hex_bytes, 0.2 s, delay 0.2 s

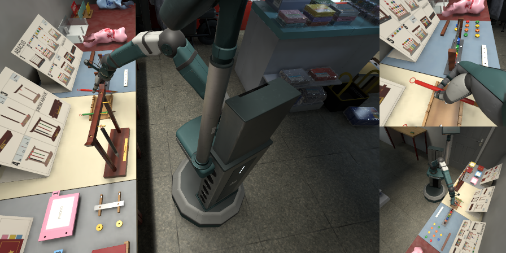R -487 694 753, -56 71 -42, -12 44 89, 0, tips 15 34 125, 16 54 125, 6 44 66. Base. Camera 1576, 3 80 60, 100 -4 0

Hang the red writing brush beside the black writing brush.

8BC71474680A9CA77DFE7800800800800800800800800800800800800
